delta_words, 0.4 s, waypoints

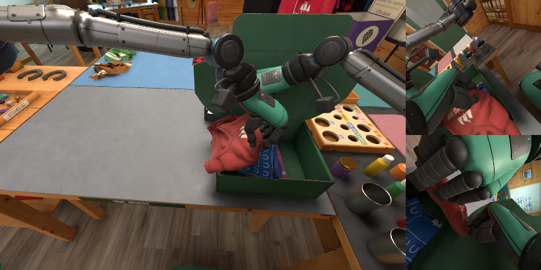R 141 309 405, 1 91 42, -100 0 2, 0, tips 14 39 125, 18 52 126, 4 43 124, -13 47 122, -28 49 109. L 128 306 256, 0 100 -1, -98 0 22, 5, tips 13 -35 125, 21 -54 126, 4 -55 124, -13 -51 122, -28 -51 110. Base. Head 6 40. Camera 506, -1 73 69, 100 1 0

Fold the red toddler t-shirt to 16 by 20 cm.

R right 24 down 22 near 3 tipaway 0t503525489i501484493m501497498r500500500l501501500 L right 24 down 21 near 2 tipaway 0 close 5t505474490i498514493m500504498r501504498l500500500 B500500500
